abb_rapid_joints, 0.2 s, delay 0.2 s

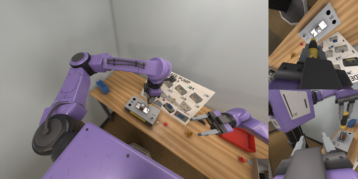R joints 105 65 52 104 143 107 30, 348 -175 260, -60 80 -5, 80 60 0, 56. L joints 96 37 96 118 -42 -118 -118, 395 71 258, 1 0 -100, 87 50 1, 28. Torso joints 802. Base. Camera 116 33 690, 54 27 -80, 45 -89 0
T_ROB_R: MoveAbsJ [104.9,65.0,51.6,104.2,143.3,107.2,30.3], vmax, fine, tool0;
T_ROB_R: g_MoveTo 55.6;
T_ROB_L: MoveAbsJ [95.6,36.8,96.3,118.1,-42.0,-118.4,-118.2], vmax, fine, tool0;
T_ROB_L: g_MoveTo 28.4;
Set_torso [802.2];
Set_base [0.0,0.0,0.0];

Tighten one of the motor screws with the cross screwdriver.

T_ROB_R: MoveAbsJ [105.2,65.2,51.7,104.5,143.4,107.1,30.8], vmax, fine, tool0;
T_ROB_L: MoveAbsJ [84.7,34.8,106.8,117.5,-39.6,-131.2,-165.4], vmax, fine, tool0;
T_ROB_L: g_MoveTo 0.0;
Set_torso [799.0];
Set_base [-0.1,0.1,0.0];
